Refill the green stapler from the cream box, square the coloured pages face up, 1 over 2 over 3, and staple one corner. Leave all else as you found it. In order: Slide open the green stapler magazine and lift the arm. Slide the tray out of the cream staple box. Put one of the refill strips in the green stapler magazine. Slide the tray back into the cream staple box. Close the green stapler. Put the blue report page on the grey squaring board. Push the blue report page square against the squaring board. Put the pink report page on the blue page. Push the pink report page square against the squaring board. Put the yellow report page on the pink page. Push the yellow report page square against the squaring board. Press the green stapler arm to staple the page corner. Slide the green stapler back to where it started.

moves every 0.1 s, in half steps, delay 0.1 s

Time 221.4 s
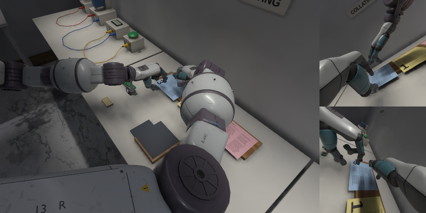C548 R529657420497599517484483597000t560606614i540650643m507560624e508584279 L498654426538588528429547447017t522468653i523415655m509446592e343629406

Rt489497498i499489505
Rt497497501m500500492
R500502500m500501494
R498512502t500497502 L504510502502500498500
R494526505t500498500 L510524501505498493500
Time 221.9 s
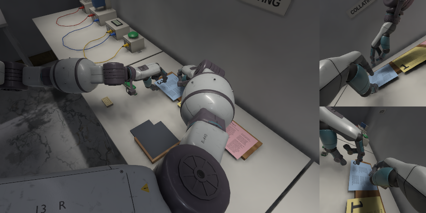C548 R529657420497599517484483597000t545597617i540637649m508550581e508584280 L498654426538588528429547447017t522468653i523415655m509446592e343629406

R491538507t499499500 L514534500507498491500
R493538507 L516534500507500491500
R494526505 L510522503505500493500
R496514502 L504512500
hold
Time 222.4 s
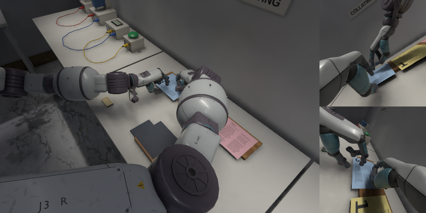C548 R527665421497599517484483597000t544596617i540636649m508550580e505589282 L501661426543584532433554449017t522468653i523415655m509446592e344634400

hold
hold
R500504500
R500506500
R500508500
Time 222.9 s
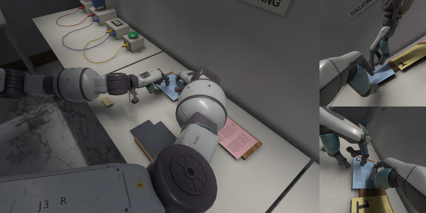C548 R527665421497599517484483597000t544596617i540636649m508550580e504589282 L501661426543584532433554449017t522468653i523415655m509446592e344634400

R500508500
R500510500
R500510500
R500510500
R498510500
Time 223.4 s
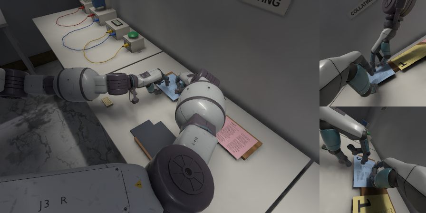C548 R527668421497599517484483597000t544596617i540636649m508550580e503590283 L501661426543584532433554449017t522468653i523415655m509446592e344634400

R498510500
R500500500
hold
hold
hold
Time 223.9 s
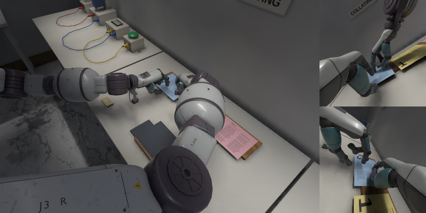C548 R527668421497598517484483597000t544596617i540637649m508550580e503591283 L501661426543584532433554449017t522468653i523415655m509446592e344634400

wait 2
Ri501499501
L502502502
L502506502
L502508502
Ri500498500 L502510500
